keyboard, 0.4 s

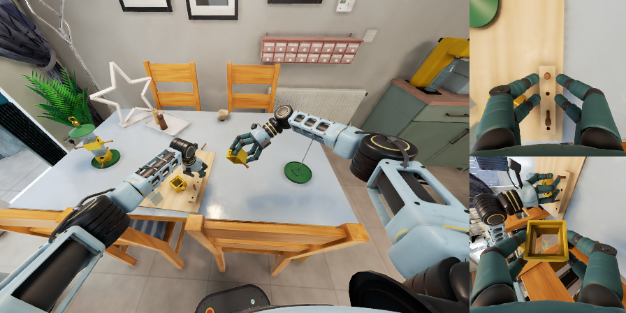R 19 440 436, -76 57 -31, 57 82 10, 51, tips 19 -35 131, 19 32 130, -19 32 130, -19 -35 131. L -181 600 473, 4 96 27, 99 0 -15, 24, tips 18 20 131, 19 -20 131, -19 -19 131, -19 19 130. Base. Head -11 46. Camera 682, 0 72 69, 100 0 0

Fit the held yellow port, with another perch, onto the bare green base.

R> x15 L> f12 w2 x1
